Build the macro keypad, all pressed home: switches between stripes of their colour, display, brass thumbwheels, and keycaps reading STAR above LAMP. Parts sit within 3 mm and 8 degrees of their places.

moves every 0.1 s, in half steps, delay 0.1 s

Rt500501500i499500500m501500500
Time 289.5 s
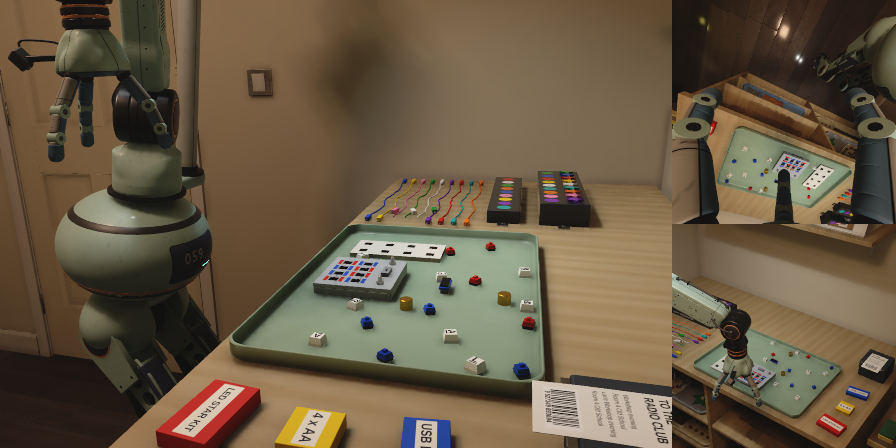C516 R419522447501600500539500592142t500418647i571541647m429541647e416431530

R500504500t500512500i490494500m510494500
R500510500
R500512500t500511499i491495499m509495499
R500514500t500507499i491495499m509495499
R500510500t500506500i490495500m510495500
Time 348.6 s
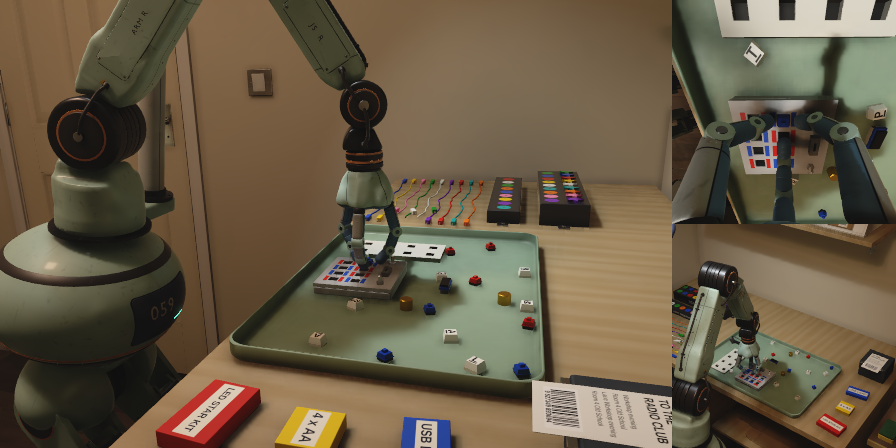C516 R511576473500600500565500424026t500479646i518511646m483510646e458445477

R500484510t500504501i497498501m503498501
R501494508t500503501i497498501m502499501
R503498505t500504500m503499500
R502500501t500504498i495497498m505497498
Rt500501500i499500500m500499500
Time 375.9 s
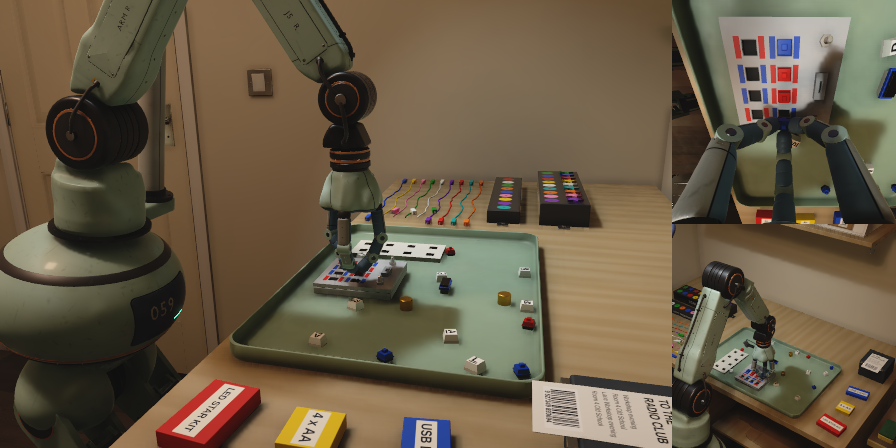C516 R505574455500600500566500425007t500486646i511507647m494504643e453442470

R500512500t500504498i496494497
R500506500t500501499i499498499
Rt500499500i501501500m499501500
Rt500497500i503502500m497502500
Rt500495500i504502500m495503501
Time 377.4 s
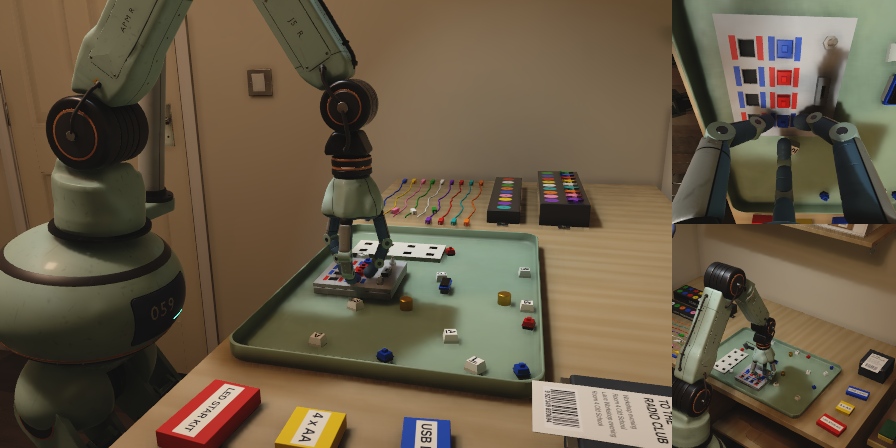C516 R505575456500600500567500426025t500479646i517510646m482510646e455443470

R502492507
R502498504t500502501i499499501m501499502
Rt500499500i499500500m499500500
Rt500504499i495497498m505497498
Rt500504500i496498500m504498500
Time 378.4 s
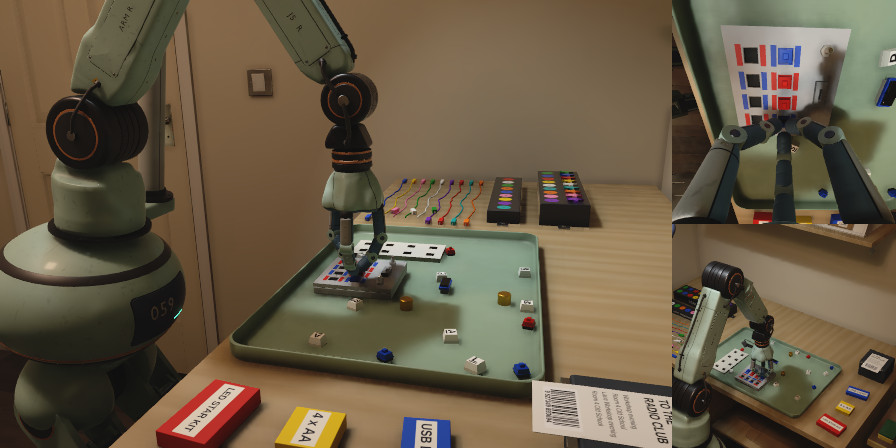C516 R506574457500600500568500426004t500490647i508505646m491505647e454442471

Rt500505500i496498500m504497500
Rt500502499i498499499m503499499
R500502500t500504498i494496497m506497497
R500506500t500505497m507496496
R500510500t500505498i494496497
R500512500
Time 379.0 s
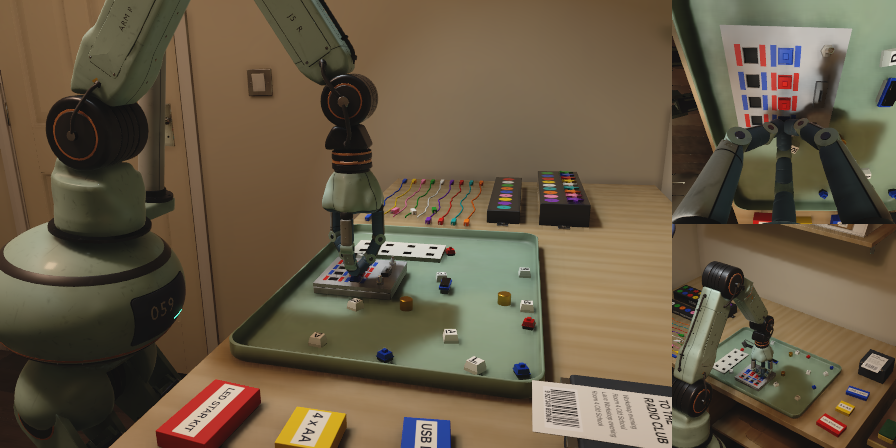C516 R506574457500600500567500426000t500492647i506504647m493504647e454443471

R500512500t500505498i493496496m508496496
R500516500t500506497i492496496m509495495
R499516502
hold
hold
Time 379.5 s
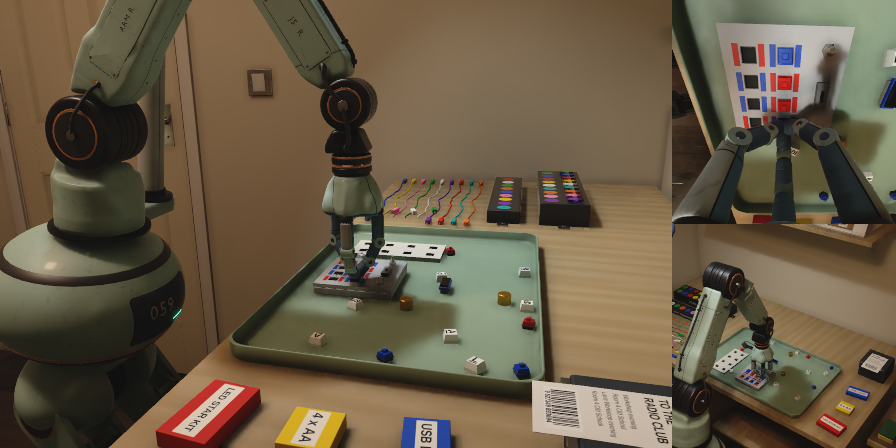C516 R506575457501600500567499426000t500493647i506502647m494504647e455443470

R499504502
R499492502
R502484501
R505480504m508495495
R516484515t500501498i497499497m504498497
R534492531t500492500i506504499m495503499
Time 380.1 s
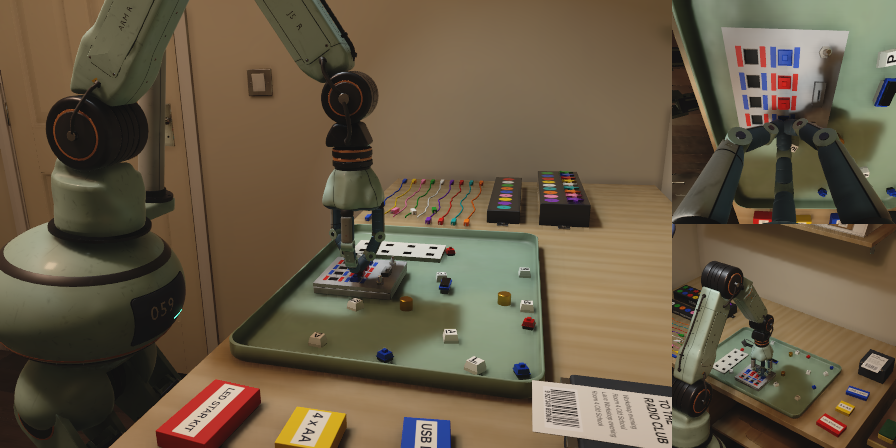C516 R506572458500600500567500426000t500493647i506503647m494504647e453442471

R558498552t500487500i512507500m489506500
R577500570t500488500i512507500m489507500
R588500582t500492500
R592500586500500500500
R592500586m498501500
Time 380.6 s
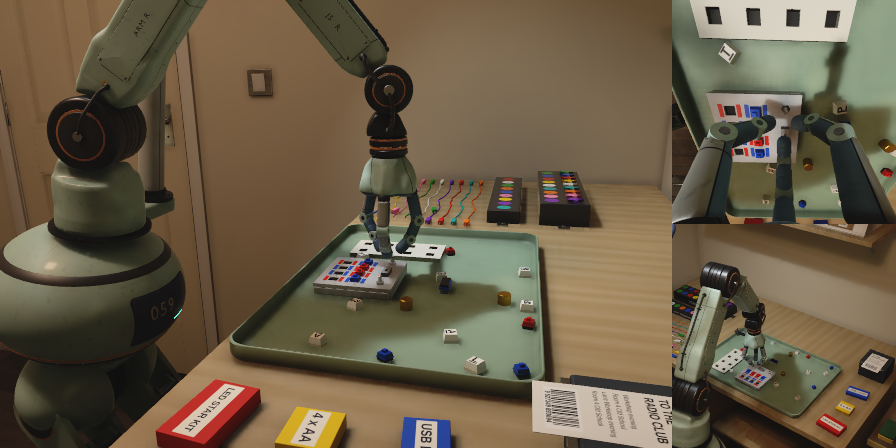C516 R523571473500600500568500426023t500480646i517510647m484510646e462447477

R592502586
R586512578
R572522567
R550524546
R530518527
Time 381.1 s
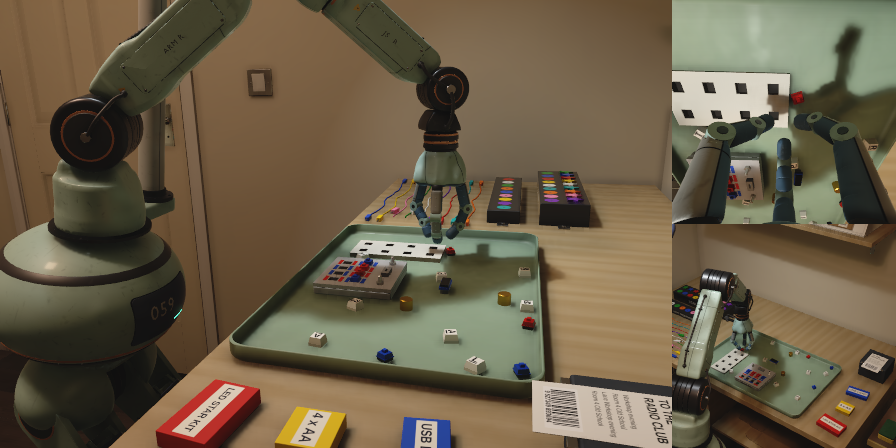C516 R547574494499600499568500426027t500479646i519511647m482511646e477461487

R514510511
hold
hold
R500500500
hold
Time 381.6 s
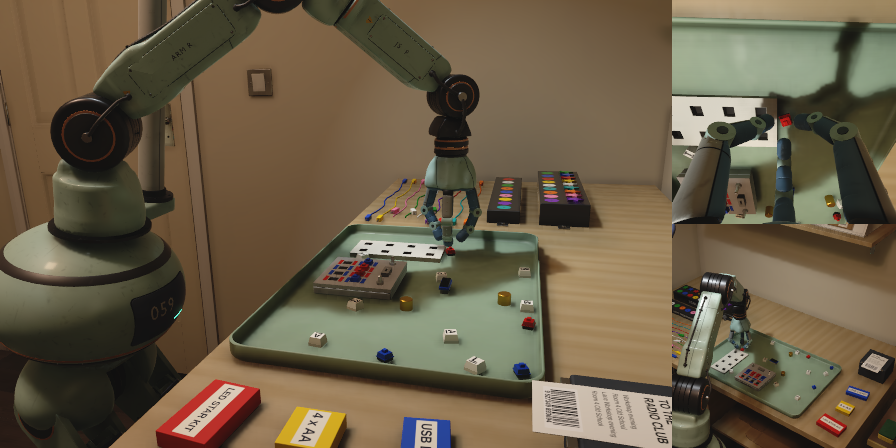C516 R551576498500600500568500426027t500479646i519511647m482511646e480465489

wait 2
Rt500505500i496498500m504498500
hold
Ri496498500m504497500
R501500498t500505500i496497500m504497500
R501502498t500505500i496497500m504497500
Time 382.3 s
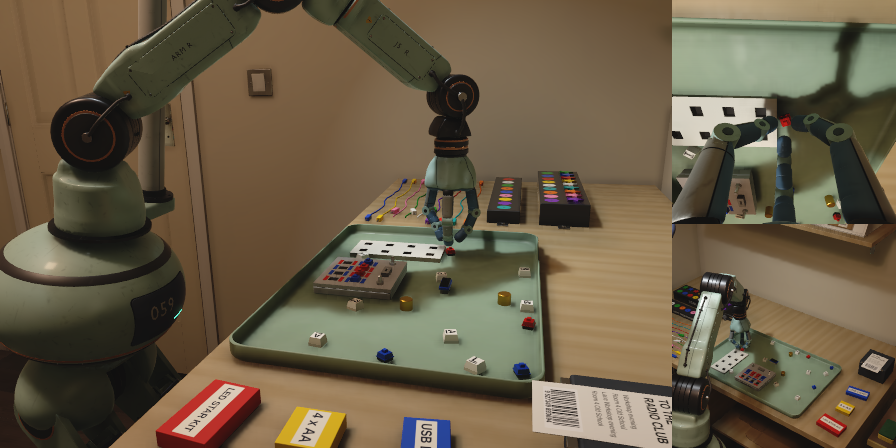C516 R551576498500600500568500426018t500483646i515509647m485509646e480465489

R501502498i496497500m504498500
R501504498t500505500i495498500m504498500
R501504498t500505500i495498500m504498500
R500506500t500505500i495498500m504497500
R500506500t500505500i495497500m505497500
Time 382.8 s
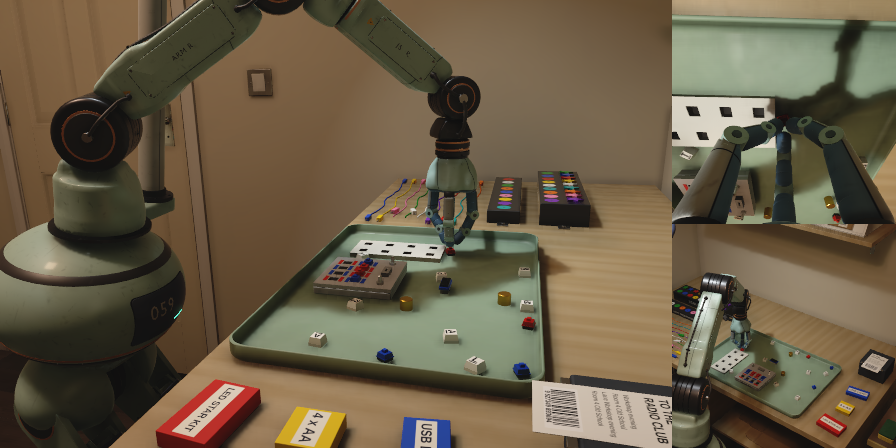C516 R551577497500600500568500426004t500491647i509505647m491505647e480466489

R500508500t500504500i495497500m505497500
R500508500t500503499i496498498m503498498
R500506500t500505497i493496496m506496496
Rt500506497m507496496
R504502495t500507497i491494495m509495496
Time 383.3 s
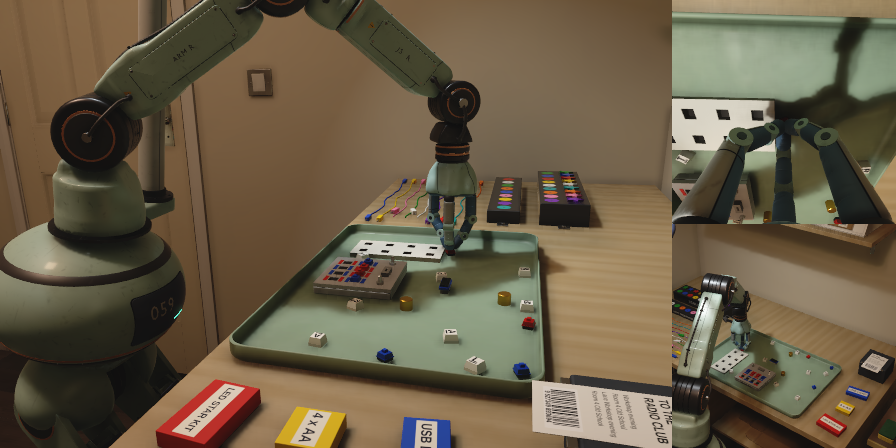C516 R551579497500600500568500426000t500494647i506504647m493503647e481467489

R509502492
R517502488
R523502485m509495495
R520502485
R513500487
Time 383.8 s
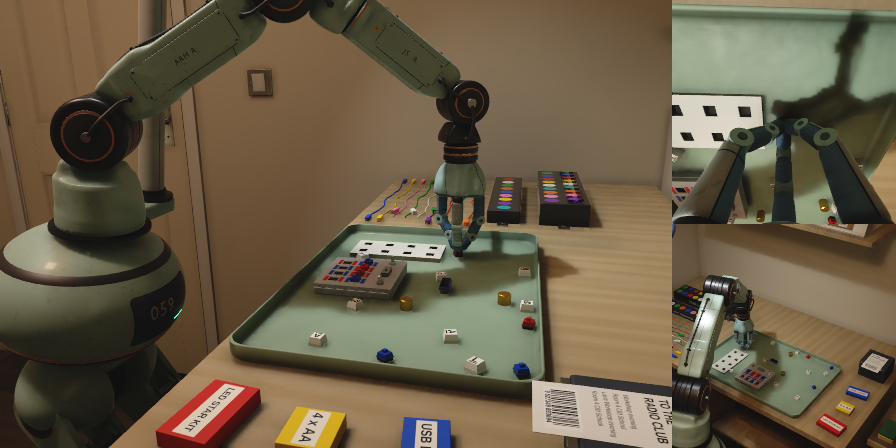C516 R555579495500600500568500426000t500494647i506504648m494503647e482469488

R505494494
R501490498t500506497i492496496m507496496
R501488498498492499500t500503498i497498498m503498498
R501490496500482500500t500495499i504502499m496502499
R501494493500470500500t500485499i512507499m488507499
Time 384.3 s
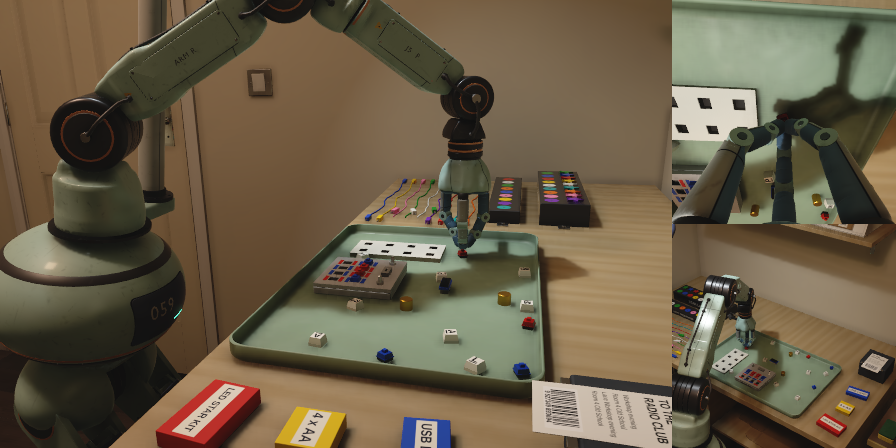C516 R556577493500600500571500429000t500493647i507504648m493504648e482469487

R500496490500462500500
R501498493500468500500i509505500
R501500496500478500500
R500502497
hold
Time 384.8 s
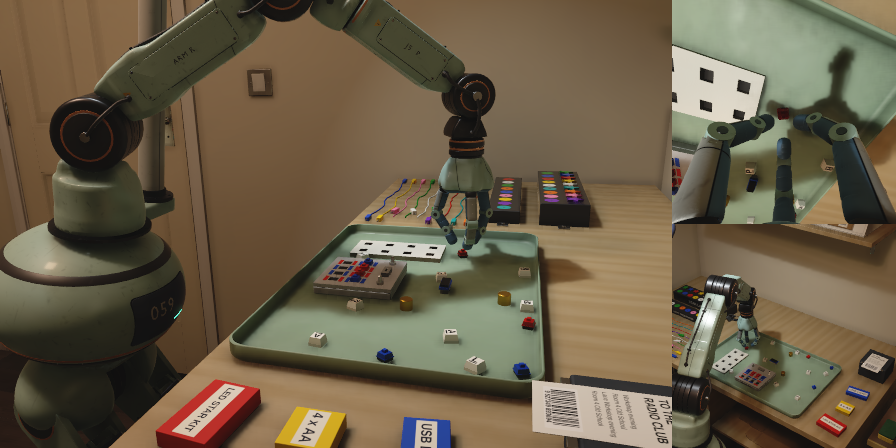C516 R557576492500600500587500450026t500479646i518511647m482511647e482469486

R500500500500500500500
R500500500
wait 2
R500510500500496500500
R500520500500494500500
R500522500500494500500
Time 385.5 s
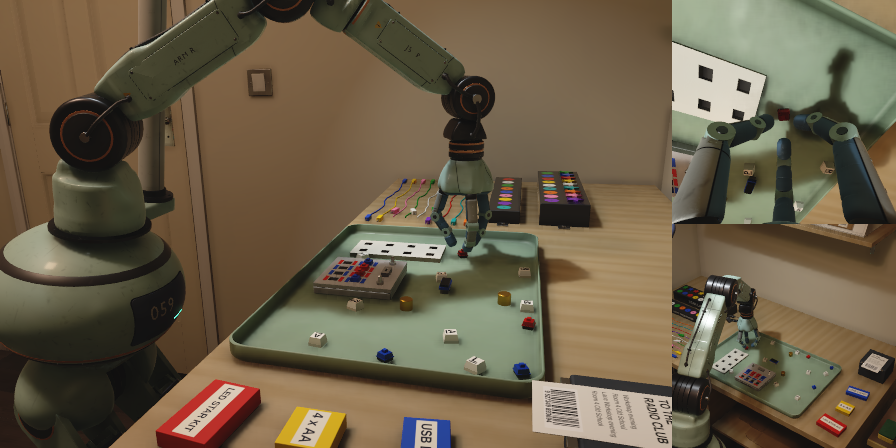C516 R556578492500600500588500452026t500478646i518511647m482511647e482469486

R500518500
R500514500
R500510500t500505500i495497500m505497500
Rt500503500i498499499m502499499
Rt500504498i494496497m506496497
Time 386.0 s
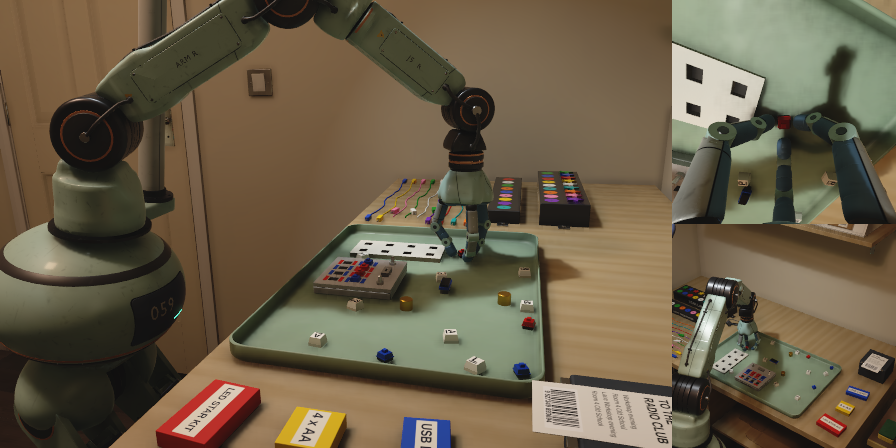C516 R556582492500600500589500454022t500481646i517510647m483510647e484471486

Rt500505500i496497500m504497500
Rt500504501i497498501m502499501
Rt500502501m501499501
Rt500497500i502501500m503498500
Rt500503498i496497498m504498498
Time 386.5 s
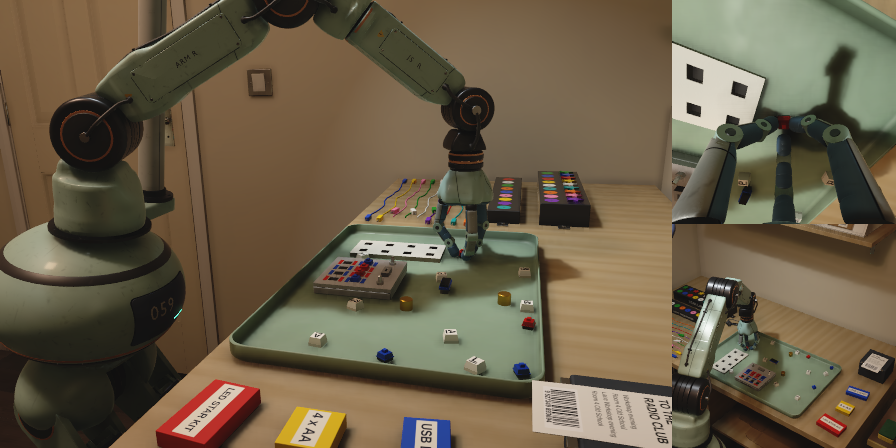C516 R556582492500600500589500454014t500484647i513508647m487507646e484471486

Rt500506497i493496496m506497497
Rt500505499i495497498m502499498
Ri497498499
R500494500t500502500i499496499m499501501
R500486500t500502499
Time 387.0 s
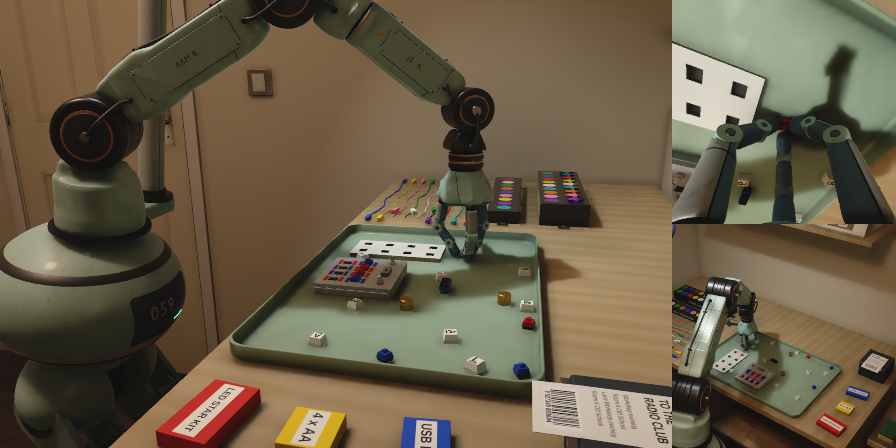C516 R556582492500600500589500454009t500486646i511508646m491505644e484471486

R498466499
R494450498
R478456495500504500500
R459474490500510500500
R434488480500514500500
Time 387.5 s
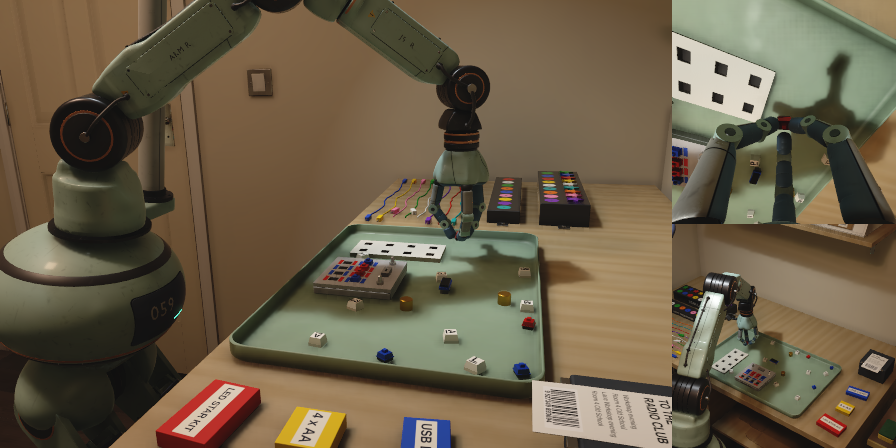C516 R553572491501600500588499452010t500485646i512508646m491506645e480465486

R411496473500518503500
R398498470500520503500
R392500468500522500500
R387500467500522500500t500504498i496496498m501499499
R392500468500522503500m502499499
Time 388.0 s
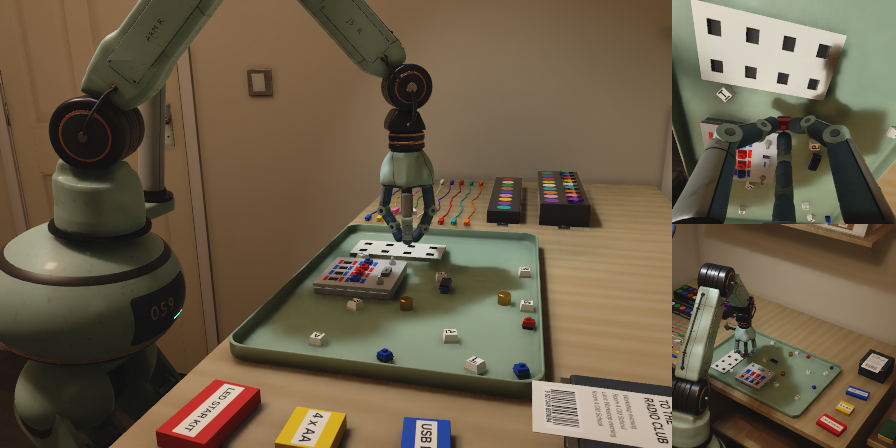C516 R527571483501600500577499436010t500485646i512508646m491506645e465450482

R402504471500520503500t500505498i495495497m503498498
R417508476499518502500i495494497
R439506483499512502500i496495498m501499500
R464504491502508501500t500503499i498496498m498501501
R485504496
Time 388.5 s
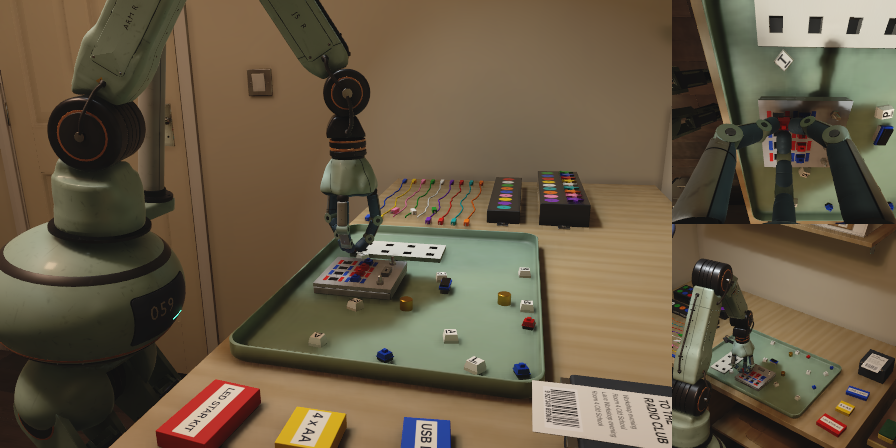C516 R504572477500600500566500425008t500486646i511508646m493504644e452440479

R497502497499500502500
hold
hold
hold
R498510499
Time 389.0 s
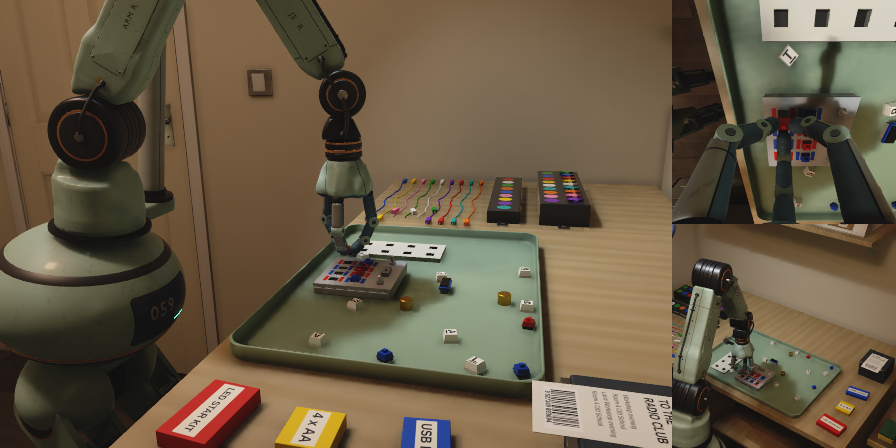C516 R503573477500600500566500425010t500486646i511508646m491505644e451440478

R498520499
R498520499
R500512500t500502499i499497499
Rt500501500i500499500
Rt500499500i501501500m499501500
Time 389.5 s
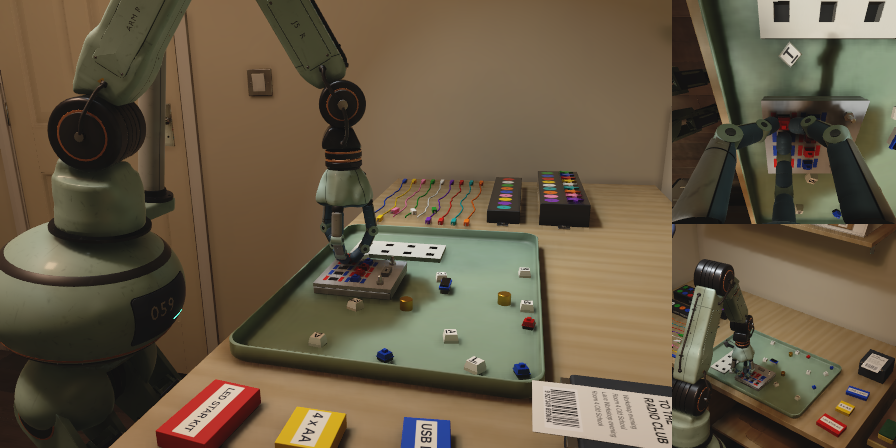C516 R503576477500600500566500425010t500485646i512508646m491505644e454442478

R500500500t500497500i503502500m497502500
Rt500495500i504502500m495503501
Rt500493500i506503500m493504501
Rt500495500i505502500m493504501
Ri503501500m495503501
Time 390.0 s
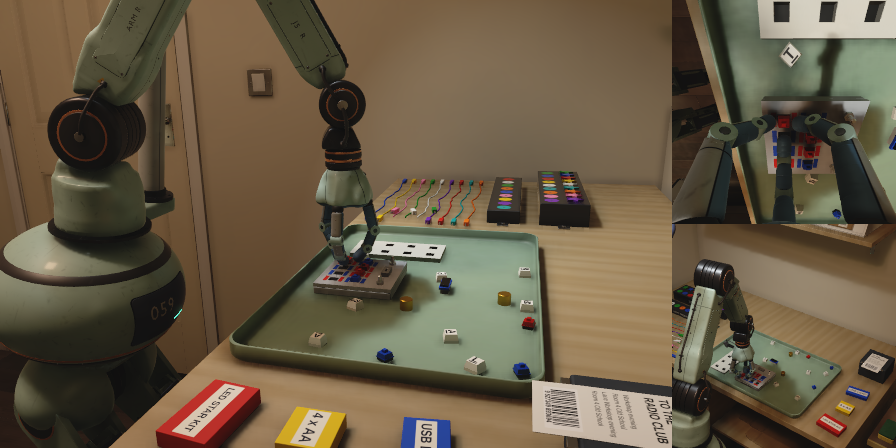C516 R503576477500600500566500425022t500479647i517511646m486508645e454442478

Rm496502501
Rm498501501
hold
hold
R500490503t500502499i498498499m502499499
R501482506503500500500t500506498i494496497m507496497
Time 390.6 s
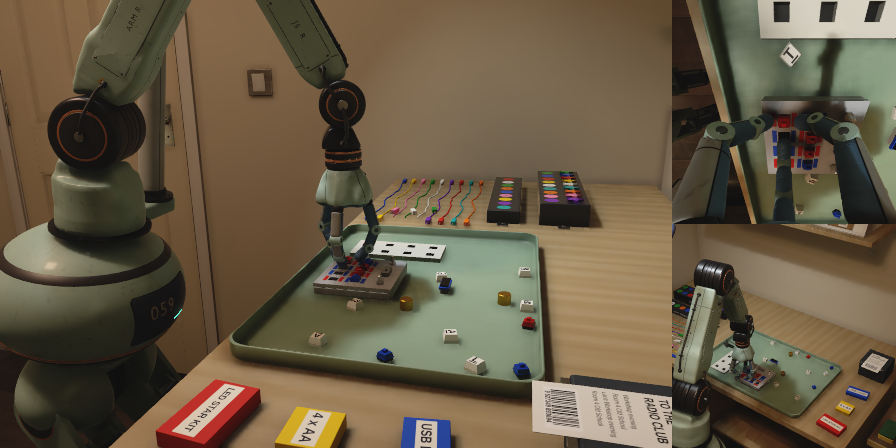C516 R503576477500600500566500425027t500478647i518511646m481511646e454442478

R501486508t500505500i497498500m504498500
R502494507500500500500t500503501i498499501
Rt500502501i500500502m501499502
Rt500503501i498499501m503498501
Rt500501500i499499500m501499500
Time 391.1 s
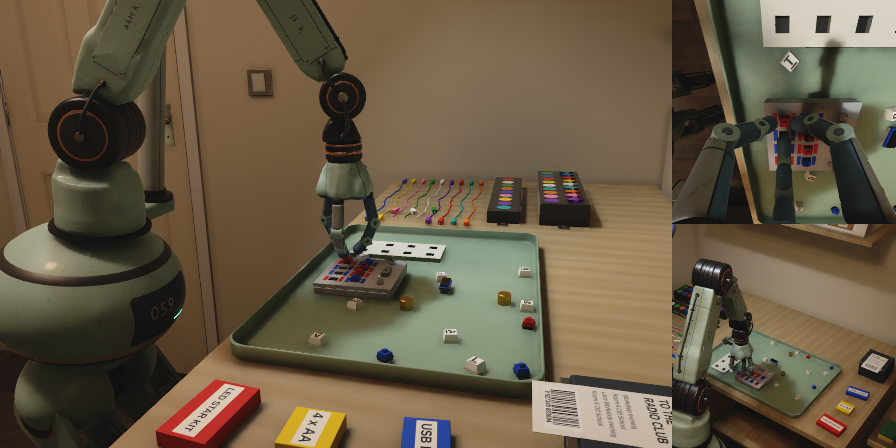C516 R503574478500600501566500424018t500483646i515509646m486508647e452440479

Rt500505498i494496497m506497497
Rt500505500i496497500m505497500
Rm503498500
Rt500503501m502499501
Rt500505500i497498500m504498500
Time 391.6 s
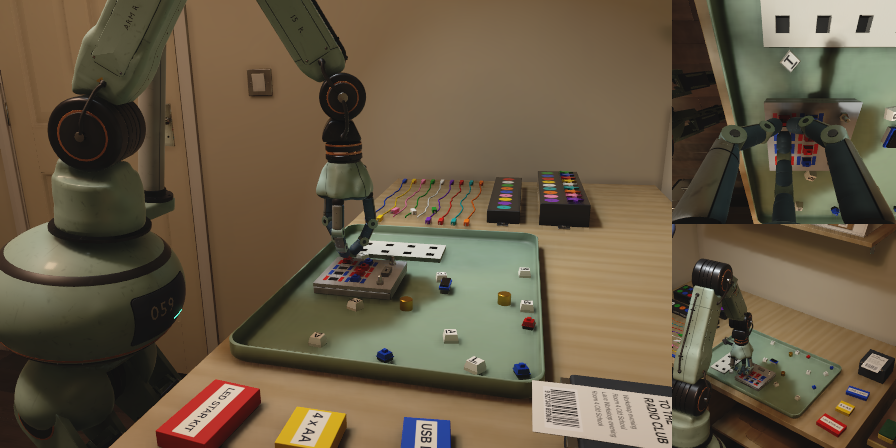C516 R503574478500600501566500425006t500489647i511506646m491505646e452440479

Rt500505500i496498500
Rt500505500i496498500m504498500
Ri496498500m504497500
R500502500t500502499i498499499m502498499
R500506500t500506497i494497497m506496496
R500510500m506496496
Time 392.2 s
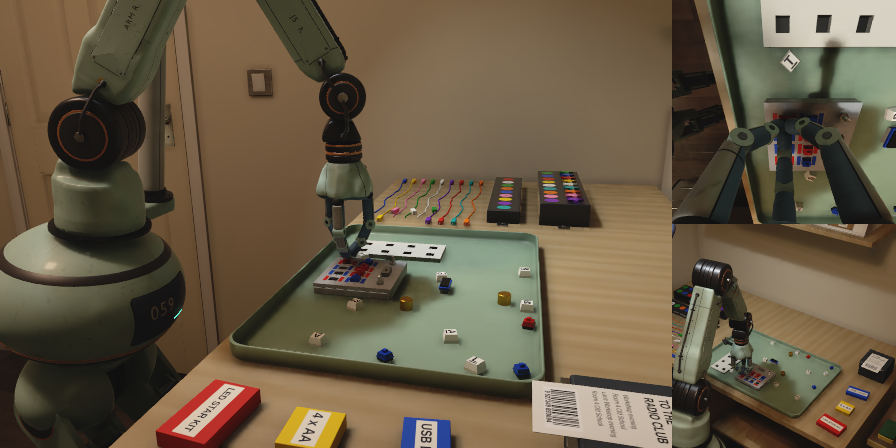C516 R503574478500600501566500425000t500493648i508504648m493504648e452440479

R502512501i494497497
R502512501t500506497i493496496m507495496
R500514500t500507497i493496496m509494495
R500516500
hold
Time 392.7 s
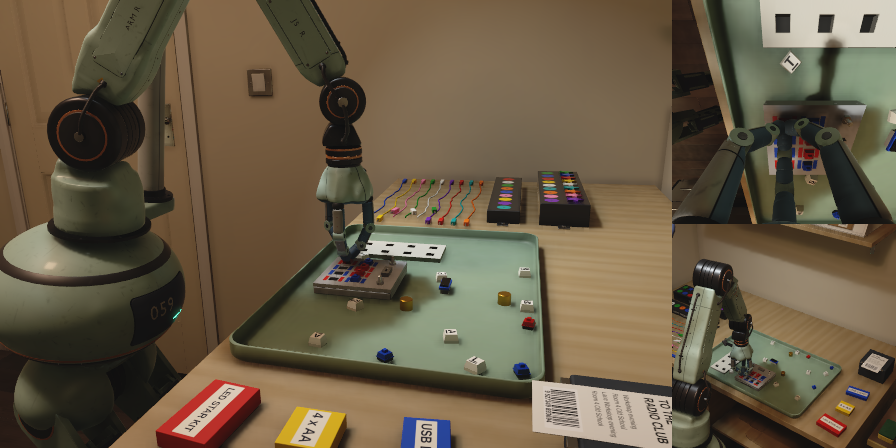C516 R503575478500600501566500425000t500495646i506504646m494505647e454441479

hold
R501502498
R501490498
R500484497t500507497i492495496
R499480494500496500500t500507496m509493494
R502486476500486500500t500502497i496498497m504496496
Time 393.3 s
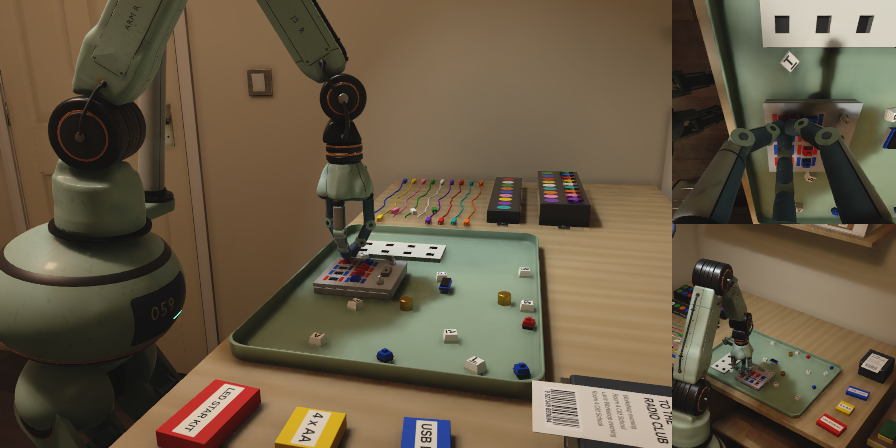C516 R503573478500600501566501425000t500495647i506504646m494505647e452440479

R508492452500472500500t500492499i505503499m495502498
R512496422500454500500t500486500i511506500m488506500
R515500396500440500500t500486500i511507500
R516502379500428500500t500491500i509505501m491505501
R516502373498424499500
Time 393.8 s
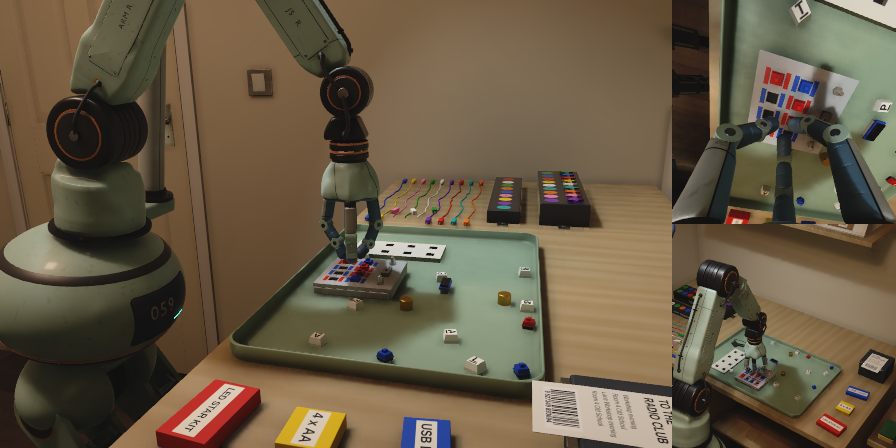C516 R505571462500600501587501451018t500482647i514508646m486508646e452441472

R515500371498424499500
R517500369498422499500
R518502370497422500500
R517504372497422500500
R515514383498430499500
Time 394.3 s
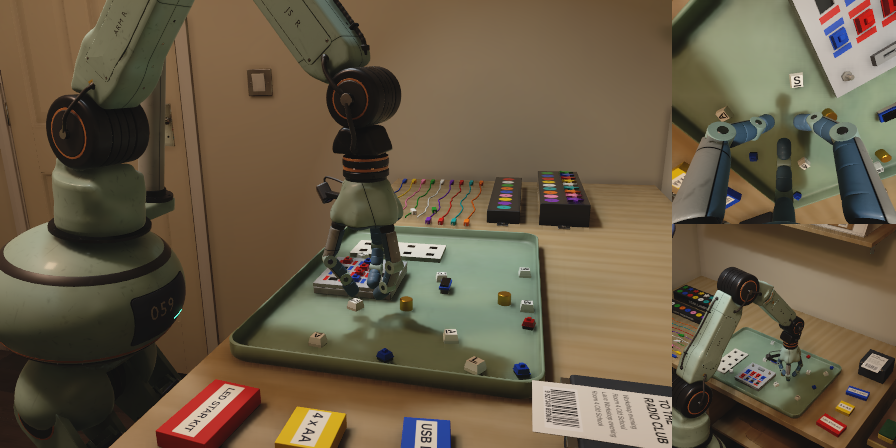C516 R509572426500600501598500521026t500479646i518511647m482511647e457448458

R513524402498440499500
R510524431497456500500
R506518458497474500500
R502510481498488499500
hold
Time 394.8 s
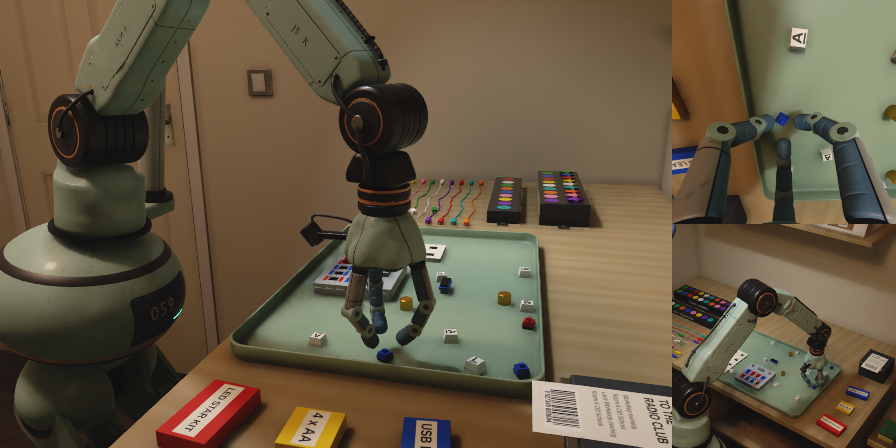C516 R512576403500600501576500565026t500479646i518511647m482511647e461458445

hold
R502500501
hold
hold
R503502500499538502500
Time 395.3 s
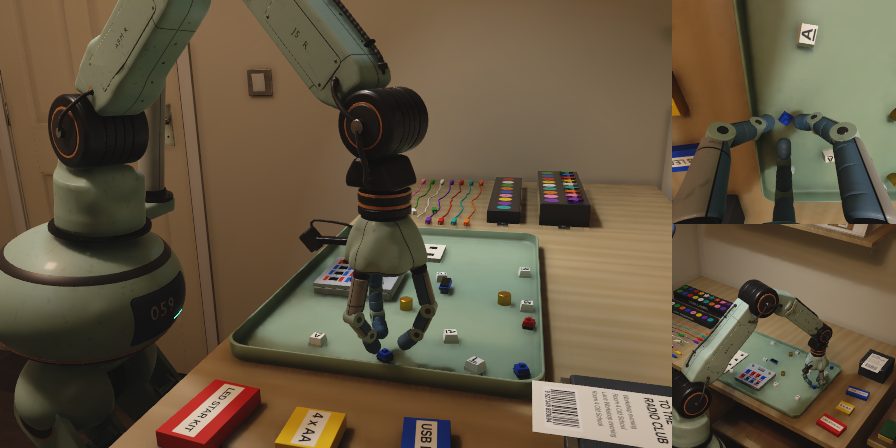C516 R512577402500600501575499566026t500479646i518511647m482511647e462458445

R505504497499574502500
R507508495498582499500
R505512497498572499500
R501516498500542500500
R501518498
